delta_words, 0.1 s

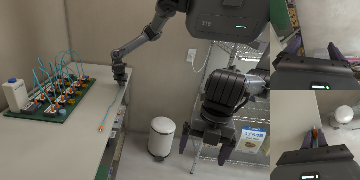R -63 570 1138, 9 84 54, 99 0 -16, 21. L 207 364 321, 0 100 0, 95 0 -32, 94. Base. Camera 590, 3 48 88, 100 -6 0

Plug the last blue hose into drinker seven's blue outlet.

R right 0 tipaway 0 close 21 B500500500
